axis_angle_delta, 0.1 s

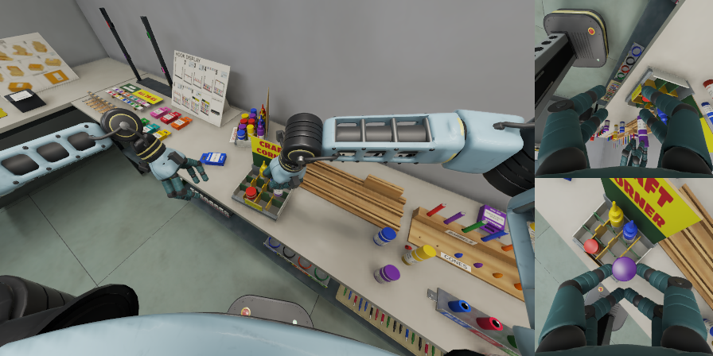R 448 19 188, 31 14 -94, 42 -91 0, 25, tips 18 -20 130, 19 21 131, -19 6 127, -19 -6 127. L 395 263 175, -2 -45 -89, 100 1 -2, 45, tips 18 31 131, 19 -31 131, -19 -31 131, -19 31 131. Base. Camera 128 13 597, 62 9 -78, 15 -99 0

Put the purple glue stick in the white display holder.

right position: 3.5 5.5 3.0; rotation: 0.24 -0.17 -0.96 2.1; gripper: 1.1; thumb: 0.0 1.3 -0.4; index: 0.0 -2.0 -0.7; middle: 0.0 -0.8 -0.4; ring: 0.0 0.9 -0.4
left gripper: 4.5; thumb: 0.0 0.0 0.0; index: 0.0 0.0 0.0; middle: 0.0 0.1 0.0; ring: 0.0 -0.1 0.0
base: 0.0 0.0 0.0
